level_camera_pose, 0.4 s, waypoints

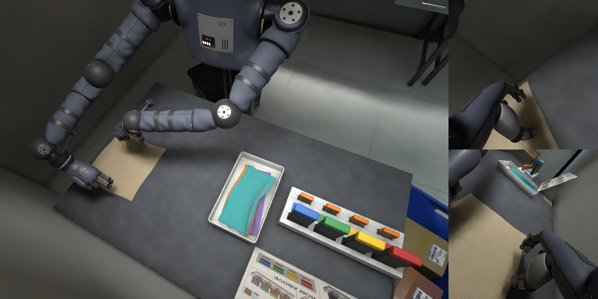R -521 835 336, 1 100 -1, 90 -1 -44, 56, tips 15 11 124, 24 82 125, 6 82 125, -10 40 65, -22 39 60. L -428 834 525, -1 100 0, 90 1 -44, 62, tips 15 -8 124, 24 -85 125, 6 -85 125, -10 -40 66, -21 -39 59. Base. Camera 891, -5 88 48, 100 6 0
R370709334501600499590499456056t500500500i500500500m500500500r500500500l500500500 L393708381499600500590501456062t500500500i500500500m500500500r500500500l500500500 B500500500

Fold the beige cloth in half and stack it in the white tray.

R370717334501600499590499456056l500500499 L392715381499600500590501456062m500501500r500500499
